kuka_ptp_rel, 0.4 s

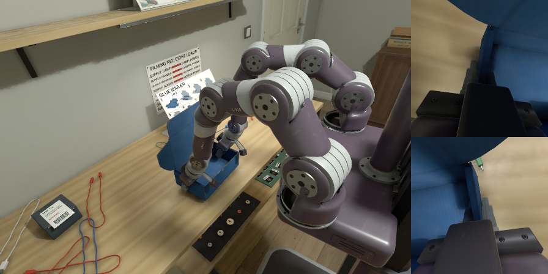R joints -14 52 27 94 22 -20 -7, 506 -107 47, 45 -2 -89, -3 -100 1, 13. L joints -9 35 61 67 25 -10 -18, 515 133 46, 44 0 -90, -4 -100 -2, 13. Torso joints 794. Base. Camera 19 571 751, 52 -62 -58, -80 -59 -9

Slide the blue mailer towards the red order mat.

R: PTP_REL {A1 -0.28, A2 0.15, A3 -0.24, A4 -0.03, A5 0.77, A6 0.09, A7 -0.54}
R: GRIP(0.0)
L: PTP_REL {A1 0.30, A2 -0.13, A3 0.45, A4 -0.48, A5 -0.71, A6 0.23, A7 0.47}
L: GRIP(0.2)
SET_base({forward -14.4, left -114.5, turn_left -2.01})
